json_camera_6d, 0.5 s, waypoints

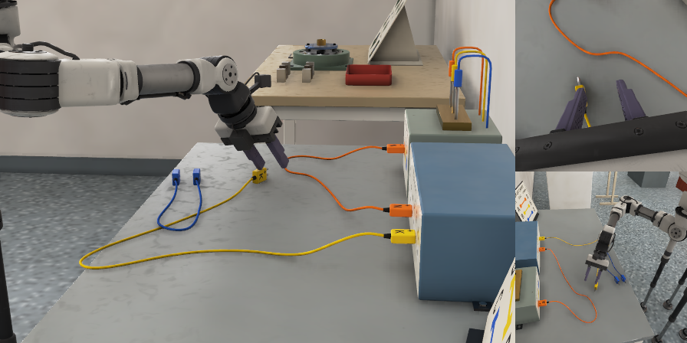R 25 -19 1518, 45 66 60, 83 -5 -56, 44. Camera 452, -2 -96 -28
{"arm": {"position": [0.025, -0.019, 1.518], "rotation": [0.342, -0.746, 0.572, 0.826, -0.051, -0.561], "gripper": 0.044}}

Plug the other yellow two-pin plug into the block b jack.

{"arm": {"position": [0.020, -0.019, 1.522], "rotation": [0.338, -0.748, 0.571, 0.825, -0.056, -0.562], "gripper": 0.044}}
